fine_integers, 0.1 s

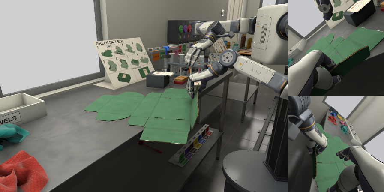R 448 103 153, 17 16 -97, 70 68 24, 96, tips 15 -13 123, 21 106 124, 4 106 126, -13 106 122, -28 105 102. L 479 231 40, 16 -6 -98, -93 33 -17, 0, tips 16 -39 124, 22 -52 126, 4 -50 124, -12 -46 121, -28 -49 110. Base. Camera 610 1141 348, 10 -94 -33, -99 -10 -2
44795,10318,15262,11789,27911,3351,9600,1475,-1251,12287,2116,10573,12421,442,10615,12561,-1290,10645,12184,-2825,10478,10198,47853,23133,4027,-17454,24858,-2227,0,1564,-3854,12426,2230,-5203,12581,436,-4992,12389,-1174,-4635,12118,-2805,-4882,10962,0,0,0

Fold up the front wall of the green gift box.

44806,10312,15261,11790,27911,3354,9563,1492,-1259,12312,2104,10525,12449,428,10533,12585,-1320,10636,12169,-2823,10488,10197,47337,21710,4080,-17273,25060,-2206,0,1571,-6561,11210,1957,-3475,11759,470,-4716,12254,-1141,-4367,11969,-2793,-4872,10958,2,2,-4
